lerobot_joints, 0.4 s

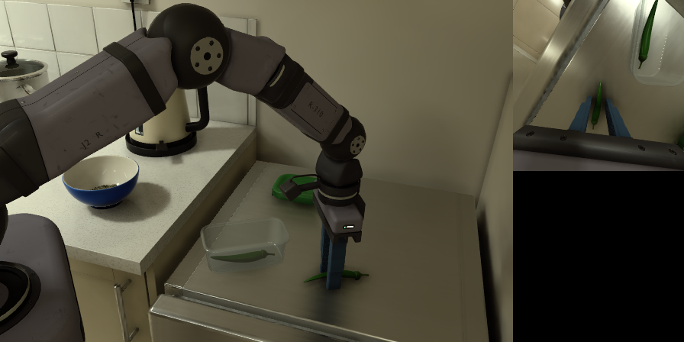R joints -8 58 73 0 48 26, 579 71 14, 1 0 -100, 30 95 0, 32. Torso joints 867. Camera 159 -476 598, 39 79 -48, 90 -44 0
{"j1.pos": -7.9, "j2.pos": 57.8, "j3.pos": 73.5, "j4.pos": -0.2, "j5.pos": 48.1, "j6.pos": 25.6, "grip.pos": 25, "t1.pos": 866.5}

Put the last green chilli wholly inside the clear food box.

{"j1.pos": -7.9, "j2.pos": 58.1, "j3.pos": 73.3, "j4.pos": -0.2, "j5.pos": 48.1, "j6.pos": 25.5, "grip.pos": 21, "t1.pos": 866.5}
